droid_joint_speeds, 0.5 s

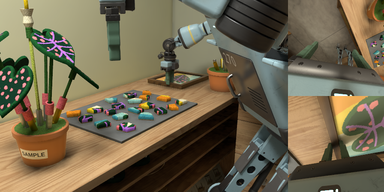R joints 118 116 -117 88 -91 65 21, 176 -722 31, 0 -1 -100, -75 -67 1, 23. L joints 128 48 -74 90 99 -115 45, 512 304 374, 0 -1 -100, 0 -100 1, 110. Torso joints 414. Base. Camera 532 955 470, -12 -95 -29, -99 13 -2

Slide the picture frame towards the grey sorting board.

[-0.02, -0.14, -0.04, 0.50, -0.23, -0.01, 0.69, 0.88, -0.03, 0.00, -0.01, 0.01, -0.01, 0.02, 0.00, 0.00, 0.008, 0.000, 0.000, 0.000]
